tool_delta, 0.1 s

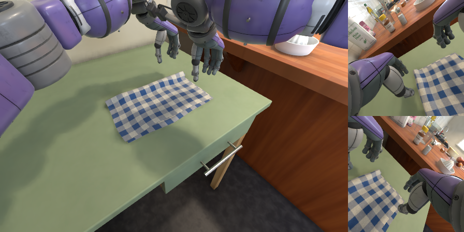R 84 251 427, -3 100 -4, 61 5 79, 46, tips 15 16 124, 21 77 126, 4 78 126, -12 78 122. L -25 251 537, -4 100 -3, -74 -5 -68, 47, tips 15 -16 125, 21 -77 126, 4 -77 125, -13 -78 122. Base. Head 6 46. Camera 1149, 0 72 70, 100 0 0

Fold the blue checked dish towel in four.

R500500500500500500501t500499500i500500500m500501500r500500500 L499500500500500500499t500500500i500500500m500500500r500499500 B503526465 E499500
